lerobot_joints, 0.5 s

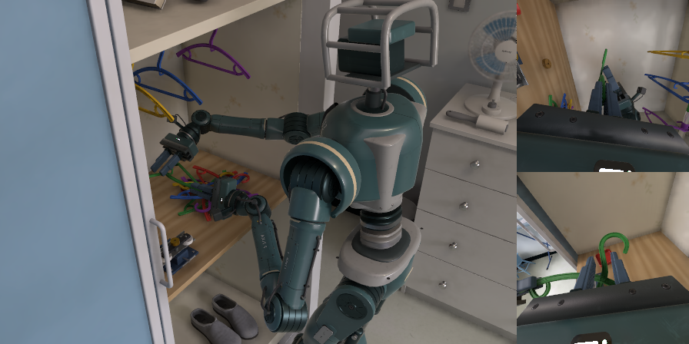R joints 63 -13 -37 37 89 -61 -66, 591 195 249, 4 93 -37, 100 -6 -6, 28. L joints -9 31 -29 135 -49 -52 -45, 446 199 241, 100 7 -2, 4 -33 94, 5. Torso joints 459. Base. Camera -388 1065 1084, 48 -68 -55, -82 -57 -1
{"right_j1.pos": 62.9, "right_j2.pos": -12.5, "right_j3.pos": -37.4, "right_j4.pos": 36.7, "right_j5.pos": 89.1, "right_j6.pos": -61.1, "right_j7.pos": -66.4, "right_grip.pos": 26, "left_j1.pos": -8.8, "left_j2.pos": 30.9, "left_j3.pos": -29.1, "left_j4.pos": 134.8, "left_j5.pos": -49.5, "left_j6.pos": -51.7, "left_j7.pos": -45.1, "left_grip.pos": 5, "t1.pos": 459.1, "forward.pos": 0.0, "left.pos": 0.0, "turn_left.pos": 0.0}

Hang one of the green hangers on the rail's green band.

{"right_j1.pos": 55.1, "right_j2.pos": -7.5, "right_j3.pos": -36.5, "right_j4.pos": 50.6, "right_j5.pos": 88.5, "right_j6.pos": -59.2, "right_j7.pos": -57.3, "right_grip.pos": 26, "left_j1.pos": -9.2, "left_j2.pos": 34.7, "left_j3.pos": -27.7, "left_j4.pos": 133.0, "left_j5.pos": -53.4, "left_j6.pos": -55.9, "left_j7.pos": -52.5, "left_grip.pos": 0, "t1.pos": 459.0, "forward.pos": 0.0, "left.pos": 0.1, "turn_left.pos": 0.0}
